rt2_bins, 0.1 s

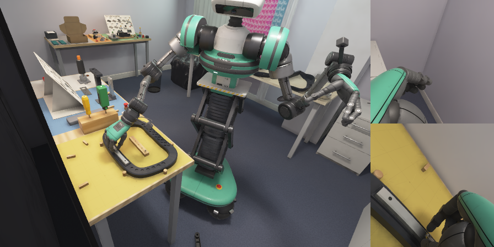R 578 -302 50, 1 -23 -97, 97 -23 6, 4, tips 15 33 124, 15 60 126, 6 44 70, -10 41 62, -22 39 56. L 397 407 398, 64 -49 -59, -61 -80 0, 96, tips 15 12 123, 21 -106 124, 4 -106 125, -13 -107 122, -28 -104 102. Base. Camera 1053 217 656, -76 -31 -56, -43 90 8

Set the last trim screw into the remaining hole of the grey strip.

0 128 128 128 128 128 128 237 128 128 128 128 128 128 128 128 128 128 128 128 128 128 128 128 128 128 128 128 128 0 128 128 128 128 128 128 128 128 128 128 128 128 128 128 128 128 128 128
